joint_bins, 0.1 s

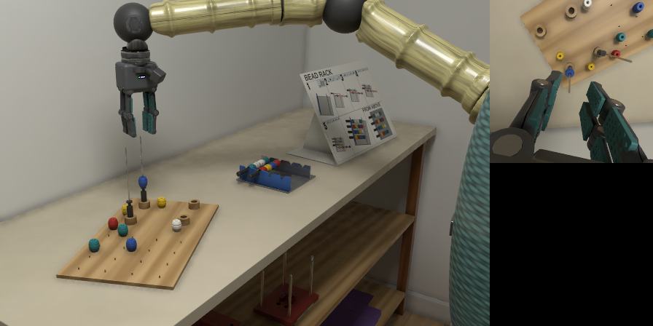R joints 118 13 62 65 -57 -83 69, 904 -1 215, 0 1 -100, 43 90 1, 36. Torso joints 559. Base. Camera 97 914 541, 47 -82 -33, -87 -50 1

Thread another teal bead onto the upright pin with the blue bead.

130 125 128 129 131 128 131 82 128 128 128 128
